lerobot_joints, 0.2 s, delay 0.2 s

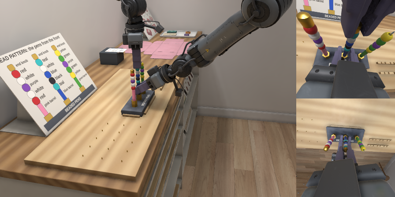R joints 54 13 -97 91 -75 -35 153, 325 -15 186, 0 0 -100, 21 -98 0, 14. L joints -23 -8 -35 71 29 7 -2, 324 -15 86, 84 -13 -53, -15 -99 0, 26. Torso joints 745. Base. Camera 65 935 502, 21 -88 -42, -98 -21 -4
{"right_j1.pos": 54.4, "right_j2.pos": 13.2, "right_j3.pos": -96.7, "right_j4.pos": 90.7, "right_j5.pos": -74.7, "right_j6.pos": -34.9, "right_j7.pos": 152.8, "right_grip.pos": 14, "left_j1.pos": -22.8, "left_j2.pos": -7.5, "left_j3.pos": -35.1, "left_j4.pos": 71.0, "left_j5.pos": 28.6, "left_j6.pos": 6.5, "left_j7.pos": -1.7, "left_grip.pos": 28, "t1.pos": 744.7, "forward.pos": 0.0, "left.pos": 0.0, "turn_left.pos": 0.0}

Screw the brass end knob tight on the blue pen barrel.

{"right_j1.pos": 54.1, "right_j2.pos": 13.3, "right_j3.pos": -96.3, "right_j4.pos": 90.6, "right_j5.pos": -74.8, "right_j6.pos": -35.1, "right_j7.pos": 159.9, "right_grip.pos": 13, "left_j1.pos": -22.7, "left_j2.pos": -7.5, "left_j3.pos": -35.0, "left_j4.pos": 70.8, "left_j5.pos": 28.5, "left_j6.pos": 6.6, "left_j7.pos": -1.6, "left_grip.pos": 28, "t1.pos": 745.4, "forward.pos": -0.1, "left.pos": 0.0, "turn_left.pos": 0.0}
